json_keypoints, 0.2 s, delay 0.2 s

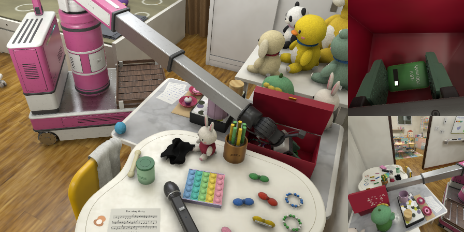R 850 -991 47, 72 -23 -65, -37 -93 -9, 51. Camera 239 -1823 960, 11 78 -62, 99 -13 0
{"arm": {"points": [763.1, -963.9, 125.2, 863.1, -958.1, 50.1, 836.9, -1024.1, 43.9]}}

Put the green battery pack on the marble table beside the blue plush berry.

{"arm": {"points": [726.5, -952.6, 195.0, 828.0, -949.1, 124.0, 804.8, -1005.2, 114.7]}}
